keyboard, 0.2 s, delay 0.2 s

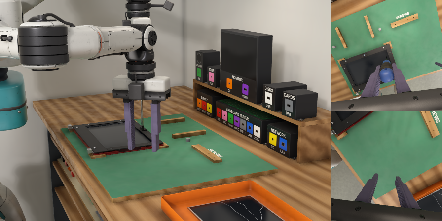R -60 391 1165, 0 100 0, 95 0 -30, 50. L -76 270 1410, 0 100 0, 20 0 -98, 31. Base. Camera 489, 0 25 97, 100 2 0

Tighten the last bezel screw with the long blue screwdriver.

L> d15 r2 w5 q24 x31
